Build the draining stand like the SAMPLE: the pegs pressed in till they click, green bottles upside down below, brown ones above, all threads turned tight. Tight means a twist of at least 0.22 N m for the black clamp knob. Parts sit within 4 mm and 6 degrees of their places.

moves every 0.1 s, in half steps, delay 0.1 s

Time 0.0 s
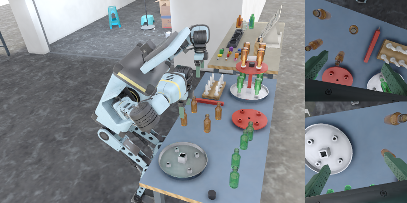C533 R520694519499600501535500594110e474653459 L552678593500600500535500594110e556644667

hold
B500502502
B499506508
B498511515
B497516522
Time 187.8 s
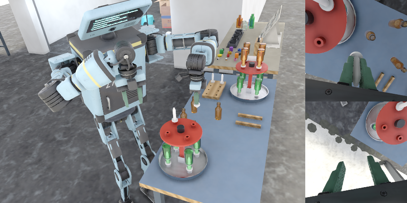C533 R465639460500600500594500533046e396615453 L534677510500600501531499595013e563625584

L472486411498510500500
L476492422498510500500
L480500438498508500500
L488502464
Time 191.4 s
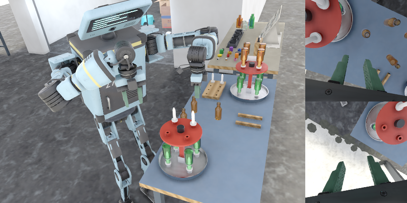C533 R466639460501600500594500533046e396615453 L538671520500600500527500596032e564623589

L533528601502484500500
L533532601502484500500
L533530599502484500500
L533530599502484500500
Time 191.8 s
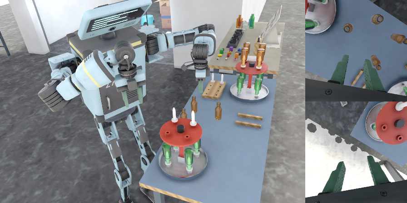C533 R466639460500600500594500533046e395615453 L545678543500600500515500599032e565627614

L533530601500486498500
L533528601500486500500
L535528601502484500500
L535530601502484500500
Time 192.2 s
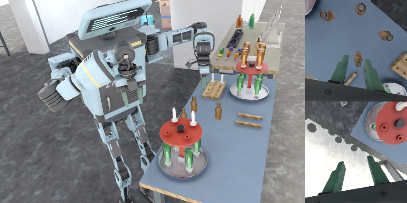C533 R465639460501600500594500533046e395615453 L552684565500600500504500600032e558631639

L537530600500484500500
L537528600500484498500e434510583
L539530600500484498500e433510572
L540530598500484500500e433506564
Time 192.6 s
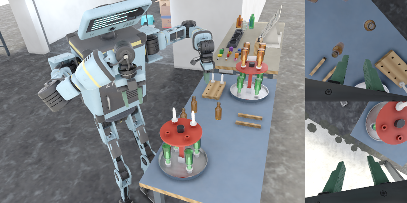C533 R465638460501600500594500533046e395615453 L560691587500600500492501600032e544632660

L542530599502484500500e437504555
L542528599500484500500e439502547
L542528597500486500500e448500537
L542530599502492499500e454500530
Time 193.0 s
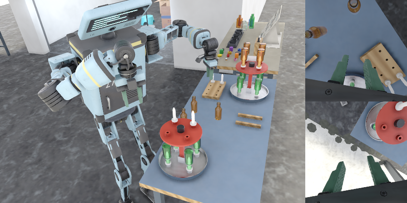C533 R465639460501600500594500533046e395615453 L569697609499600499479501598032e530633672

L542528597500496498500e462500522
L543528595e469500517
L544528597e479502511
L547528594e488504505
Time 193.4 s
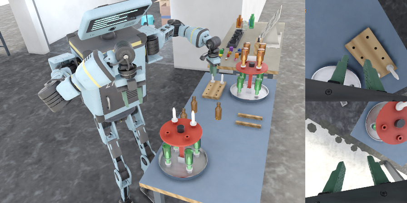C533 R465639460501600500594500533046e396615453 L578704630500600499477501597032e521633678

L551530593e500506500
L556530590e510508494
L558528584e521510489
L557532578e529514482
